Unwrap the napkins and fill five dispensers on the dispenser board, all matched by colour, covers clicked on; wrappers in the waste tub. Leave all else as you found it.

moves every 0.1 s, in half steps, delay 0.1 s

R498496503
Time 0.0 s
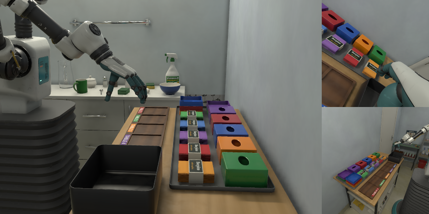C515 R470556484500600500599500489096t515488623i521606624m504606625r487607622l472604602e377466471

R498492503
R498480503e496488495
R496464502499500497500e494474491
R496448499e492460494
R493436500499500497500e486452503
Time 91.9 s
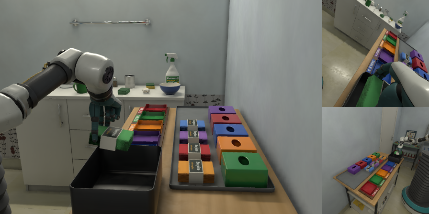C515 R455573455487599501509500600075t515498625i524588625m507588625r490543556l478542551e409540371

R512498511503500553500
R510500507503500553500
R505500503504500551500
R503500502504500548500
R502500501502500540500
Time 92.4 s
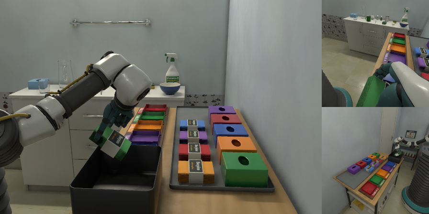C515 R456573457444583505509500600075t515498625i524588625m507588625r490543556l478542551e416552390

R502500501502500530500
R500498500501500517500
hold
hold
hold
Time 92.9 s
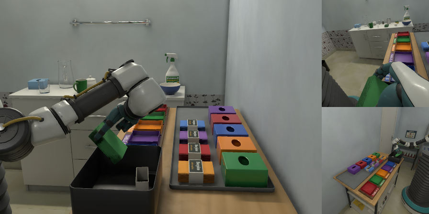C515 R456573457429570506509500600075t515498625i524588625m507588625r490543556l478542551e419553397

hold
hold
R497496498
hold
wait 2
R494496501499500483500
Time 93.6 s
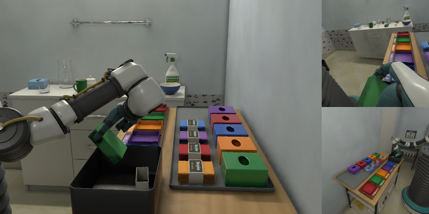C515 R456573457430571506509500600075t515498625i524588625m507588625r490543556l478542551e419553397

R493494503499500466500
R492492504496500452500
R498494511495500446500
R519500537496500449500
R541508564497500455500
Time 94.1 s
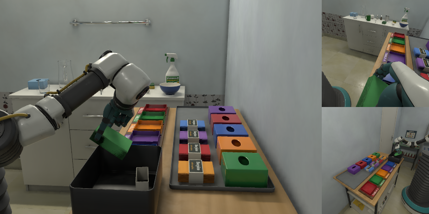C515 R457573458454589504509500600075t515498625i524588625m507588625r490543556l478542551e415552389

R558516582497502462500
R563518586496502466500
R565518587497502469500
R561516582498500470500
R548512568498500474500
